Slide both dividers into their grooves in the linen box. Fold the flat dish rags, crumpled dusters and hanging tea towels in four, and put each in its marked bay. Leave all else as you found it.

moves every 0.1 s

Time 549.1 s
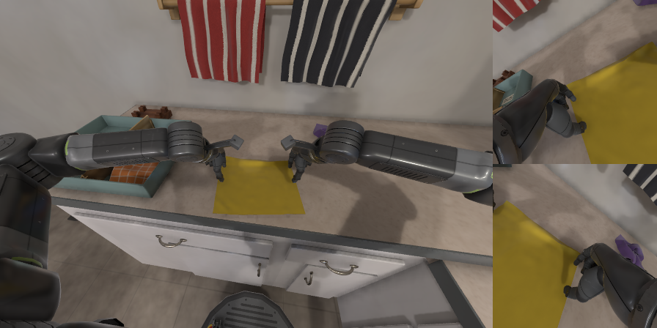C544 R538604343486599499500501600032t515514624i515579625m506544574r490540566l479539559e616555281 L481604345514599499498500400032t515486625i515421625m507456574r490460566l479461560e395556304 E508542

R499511498501501500500 L501510495501499500500
hold
hold
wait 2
R500500500 L500500500
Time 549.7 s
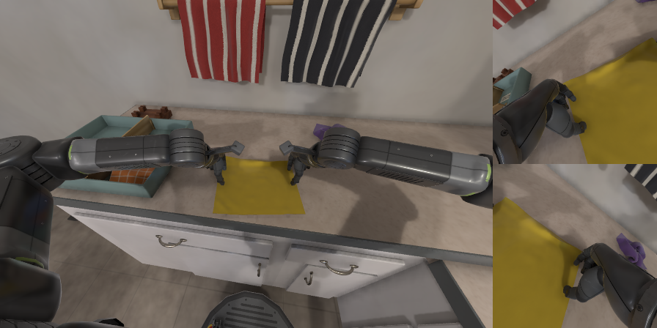C544 R538605343486599500500500600032t515514624i515579625m506544574r490540566l479539559e616555282 L481606344514599500499500400032t515486625i515421625m507456574r490460566l479461560e395558304 E508542

R499502500 L500502499
R499503499 L500503499
R499503499 L501503499
R500503498 L501502499
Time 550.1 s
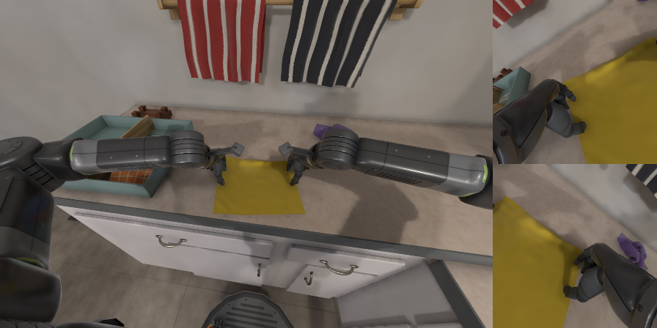C544 R538607343486599500500500600032t515514624i515579625m506544574r490540566l479539559e615556282 L481607344514599500499500400032t515486625i515421625m507456574r490460566l479461560e396559304 E508542

R500503499 L501503499
R500503499 L500503499
R499502499 L500503499
R499503499 L500503499
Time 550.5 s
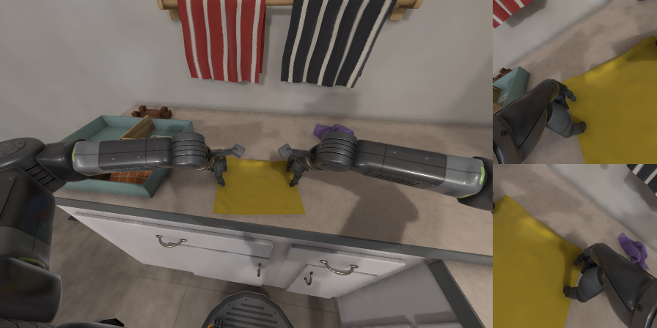C544 R538608344486599500500500600032t515514624i515579625m506544574r490540566l479539559e615557282 L481608344514599500499500400032t515486624i515421625m507456574r490460566l479461560e396559305 E508542

hold
R500503499
L500503499
hold
hold
Lt501500500
Rt500499501
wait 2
Ri501500500 Lt501501500
L500503499499500500500
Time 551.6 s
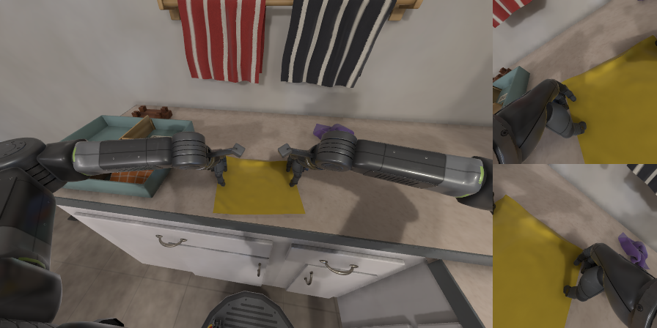C544 R538608344486599500500500600032t515515625i515579625m506544574r490540566l479539559e615557283 L481608345514599500499500400032t515486624i515421625m507456574r490460566l479461560e396559305 E508542

R500502499 Li499500500
hold
Rt501503499i500497500 Lt500497500i500503500
R500503499500500500500t501512498i500489499m500500498r500500498l500501499 L500503498499500501500t500488499i501511499m500500498r500500498l500500498
Rt501520496i501481497m500500497r500500497l501500497 Lt501480497i502519497m500500497r500500497l500500497
